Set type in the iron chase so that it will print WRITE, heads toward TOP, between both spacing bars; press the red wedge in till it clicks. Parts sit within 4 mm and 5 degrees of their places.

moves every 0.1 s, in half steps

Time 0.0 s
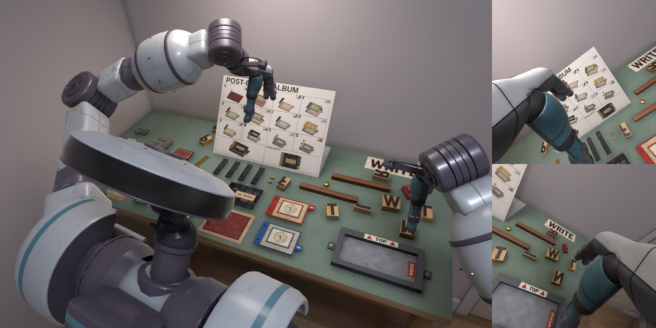C539 R592651392500600500551500586119t521486652i530630654m506630655e613657277 L502624473500600500450500414119t522514652i530370654m506370654e382609470

hold
R505498497 L497502502500502500500t500497501i500503501m500504500
R513492494 L491508504501506502500t500493501i500507501m500507500
R526484484 L478518511501512502500t500490501i500510501m500510500
R541476476 L464526518504520502500t500489500i500510500m500511500
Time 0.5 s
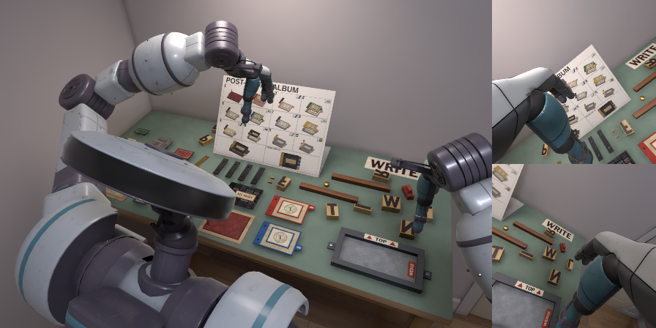C539 R596649390500600500551500586119t521486652i530630654m506630655e613655275 L499627475499600501445500417105t522505653i530380655m506379654e379611470

R556466465 L450536526504528502500t500490500i500510500m500511500
R567458460 L439544531507536503500t500490500i500510500m500511500
R572456456 L433548537507540503500t500490500i500510500m500511500e404548475
R575456457 L431550541507540503500t499489500i500510500m500511500e402544466
R576456456 L431548541507540503500t500489500i500511500m500511500
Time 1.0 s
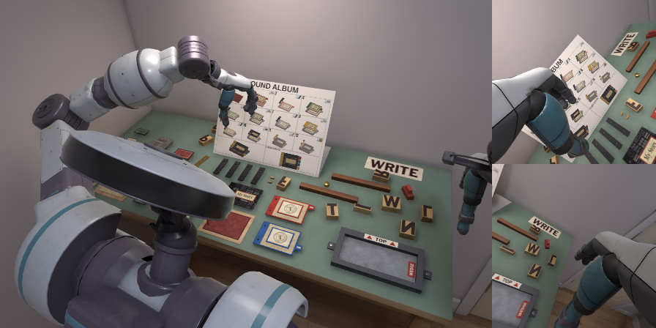C539 R613638380499600501550500586119t521486652i530630654m506630655e610645261 L483638484497600508421503439072t521489653i530396655m506396654e358622465

R576458456 L432548543507540503500t500501500i500499500m499500500
R575458457 L432548546506542501500t500496500i500502500m500502500
R575458457 L433548547506540501500t500501500i500502500m500502500
R565462461 L433546550507540500500t500496500m500505500
R553470467 L434544549509540499500t500496500i500505500m500504500e442518460
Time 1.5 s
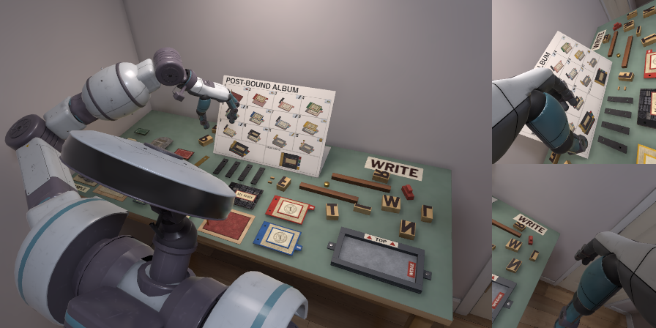C539 R631628369499600501550500586119t521486652i530630654m506630655e606636251 L466650496501599515404505471064t521485653i530401655m506402655e338633455

R537480479 L435544553507540500500t500495500m500503500
R521488488 L436544555507542500500t500499500i500501500m500501500
R509496496 L438546558506542498500t500492499i500505499m500504499
L440546560508540497500t500499500i500501500m500501500
R500500500 L442542563508540497500t500497500i500502500m500501500
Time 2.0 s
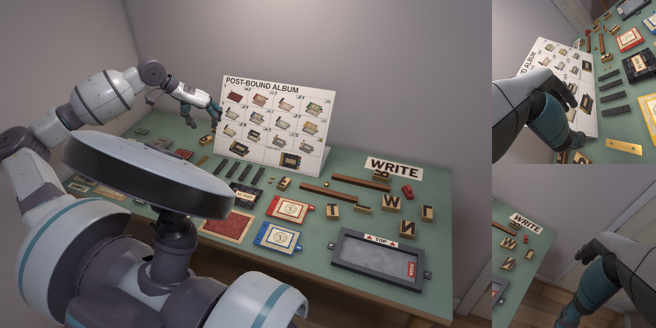C539 R635626367499600501550500586119t521486652i530630654m506630655e606635251 L450661510509598520401508508053t522479653i530405655m506405654e329637447

L446542565508540497500t500502500i500498500m500498500
L451542569508540497500t500501500m500499500e511514509
L453542572508540497500e523512518
L461542577506536498500e533510526
L469540581505530497500e547518535
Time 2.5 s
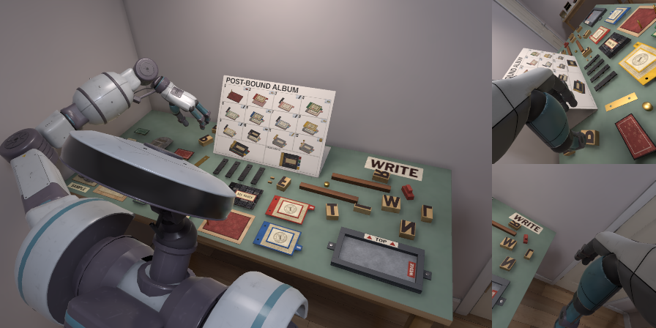C539 R635626367500600501550500586119t521486652i530630654m506630655e606635251 L439672528520596520409510541056t521480653i530404655m506404654e332641450

L483538583504520499500e555518540
L497536586503512500500e564514543
L513532584e572508547
L529528582
L541522572
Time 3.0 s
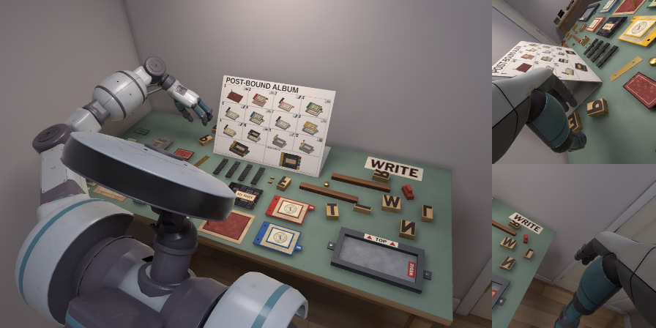C539 R635626367500600501551500586119t521486652i530630654m506630655e606637252 L441680549523596519413511548056t521480653i530404654m506404654e349645461

L546514558
L539508538
L529504524
L515500511
hold
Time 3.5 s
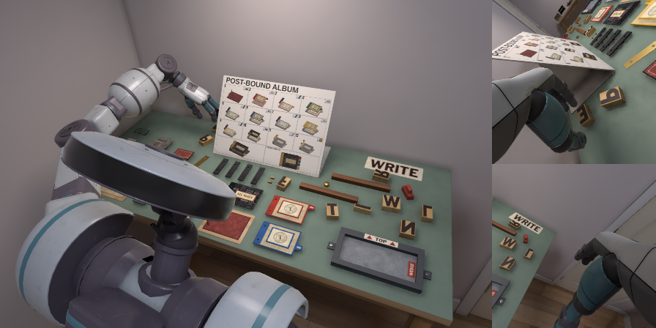C539 R635626367500600501550500586119t521486652i530630654m506630655e606637252 L448682557522596519413510548056t521480653i530404654m506404654e362646467

L501500502
hold
hold
L506502498t500504500i500496500m500496500
L512502496500500503500t500507500i500493500m500493500
L524510493497500507500t500507500
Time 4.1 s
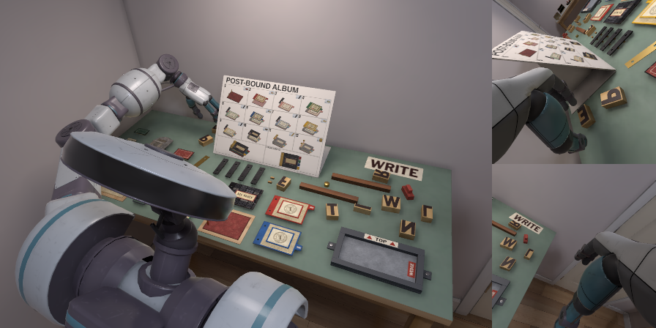C539 R635626367500600501550500586119t521486652i530630654m506630655e606637252 L449682557521596520413509548065t521484653i530399655m506399654e363646467

L537518491495500511500e531494512
L544528489494500512500e536498513
L542534490495500511500e531500510
L527536493496500508500
L518526497498500504500
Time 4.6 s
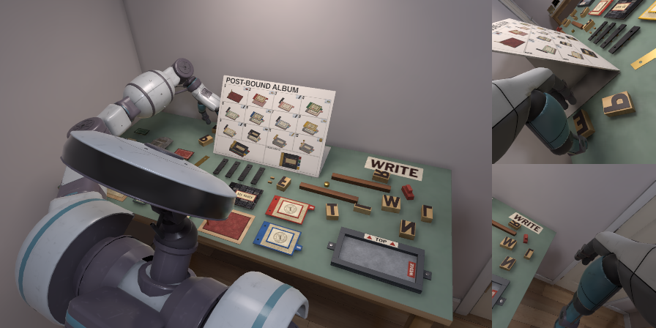C539 R635626367500600500550500586119t521486652i530630654m506630655e606636252 L458690554512598515412504548070t521487653i530397654m506397654e370646470

L506514498
hold
hold
hold
L501502502t500498500i500501500
L501512502t500494500i500504500m500504500
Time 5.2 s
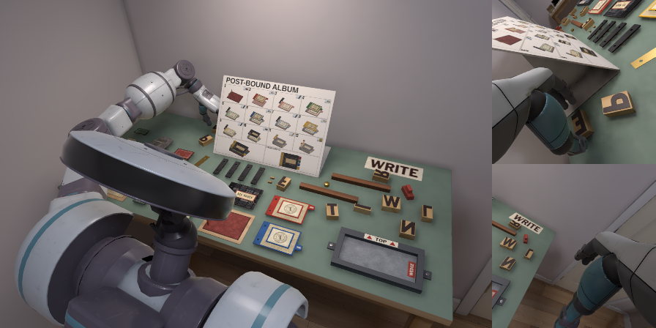C539 R635626367500600501550500586119t521486652i530630654m506630655e606636252 L459691554512598515412503548069t521487653i530397654m506397654e371647470

L500522500t500493500i500505500m500505500
L500526500i500505500m500505500
L500522500500498500500t500496500i500505500m500505500
L500516500t500497500i500505500m500505500
L500510500t500497500i500505500m500505500
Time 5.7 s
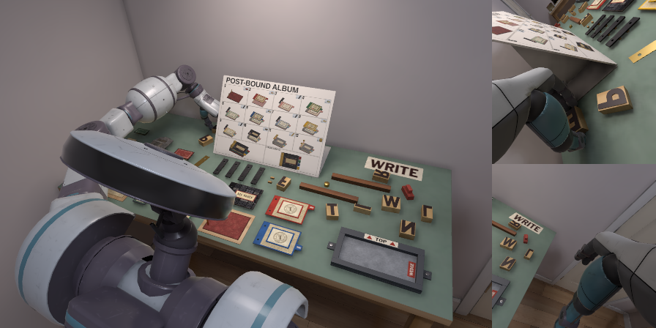C539 R635626367500600501550500586119t521486652i530630654m506630655e606636252 L459696554512598515412503547054t521479653i530405655m506405654e371649470

Lt500497500i500505500m500505500
L500504500t500496500i500505500m500505500
Li500505500m500505500
Lt500499500i500501500m500499500
Lt501492499i500503499m500501499
Lt501485498i500507499m500503499
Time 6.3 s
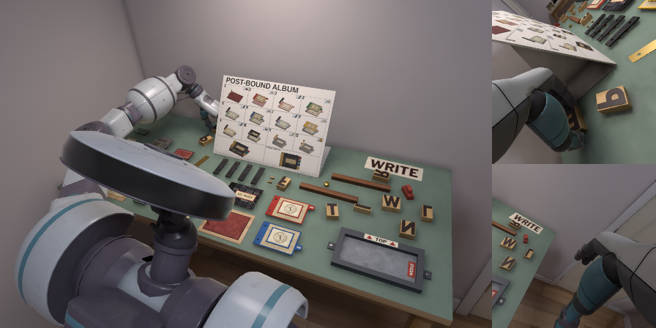C539 R635626367500600501550500586119t521486652i530630654m506630655e606636252 L458696554512598516412503547048t521478653i530410654m506409654e371649470

L501502502t502481497i500510498m500505499
L501498502i500510498m500505499
L498490501t502482497i500512498m500507499
L491478501
L472460505
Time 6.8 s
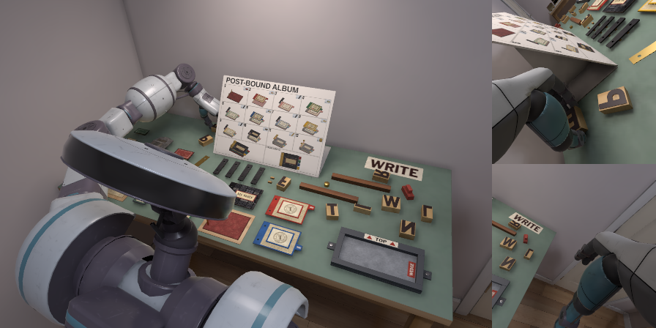C539 R635626367500600501550500586119t521486652i530630654m506630655e606636252 L458694554512598515412503547046t521477653i530411655m506410655e371649470

L453450509e480474497
L436454506e467474492
L431466500
L442482494
L464492491
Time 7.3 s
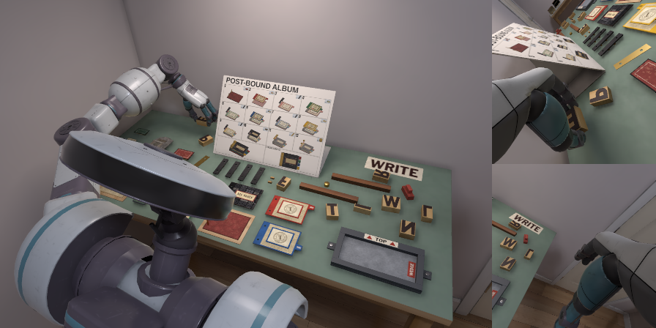C539 R635626367500600501550500586119t521486652i530630654m506630655e606636252 L443685555512598515412504547046t521477653i530411655m506410655e363644467

L485500493
hold
L500500500
hold
hold
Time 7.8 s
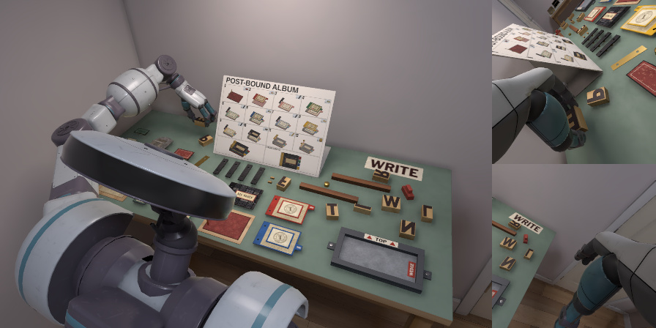C539 R635626367500600501550500586119t521486652i530630654m506630655e606636252 L442685554512598515412504547046t521477653i530411655m506410655e361644467

hold
L496498491
L490496475
L477492450
L470488426e418496460
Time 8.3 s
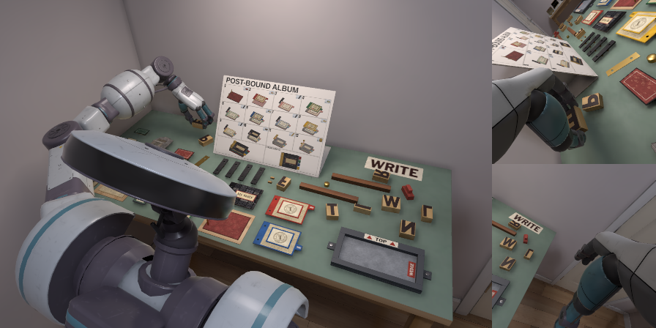C539 R635626367499600501550500586119t521486652i530630654m506630655e606636252 L439684547512598516412503547046t521477653i530411655m506410655e355645464

L468486400e400488446
L477484381
L499486371
L524488371
L553490377497502500500
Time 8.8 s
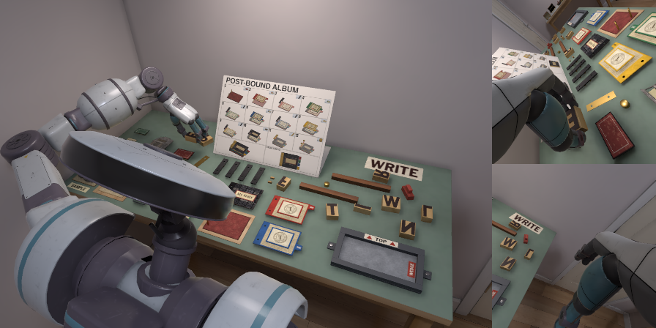C539 R635626367500600501550500586119t521486652i530630654m506630655e606636252 L438680517511598517411502546046t521477653i530411655m506410655e332643450

L571494386e484494487
L588496396497500500500e501494502
L597496405499498498500
L606498410499494498500
L608500416499486498500
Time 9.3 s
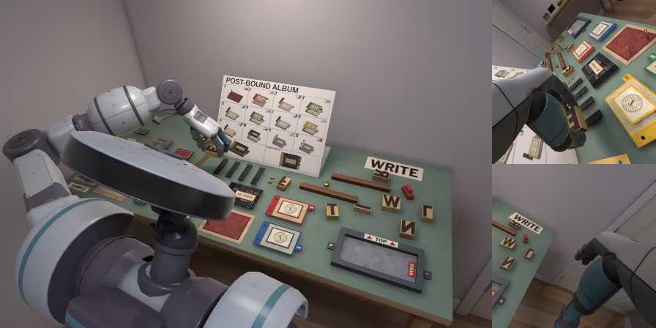C539 R635626367500600500551500586119t521486652i530630654m506630655e606636252 L462679493510598517410502544046t521477653i530411655m506410655e333642451

L611500419499478498500e545500532
L614500422499474498500e553496536
L615500424499470498500e563494541
L616502425500468497500e576498544
L617502427500466497500e590498547
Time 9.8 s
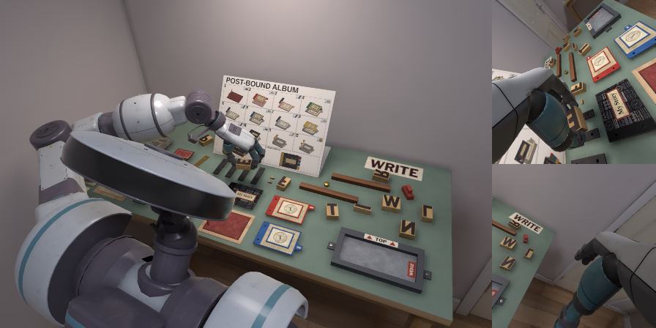C539 R635626367500600500550500586119t521486652i530630654m506630655e606636252 L490680474506598519402502520046t521477653i530411655m506410655e348642461

L620502427500466497500e603498549
L620502430500466497500e618498549
L620506430500466497500e633500546
L621506432502466499500e647500541
L621504432502468499500e658500533
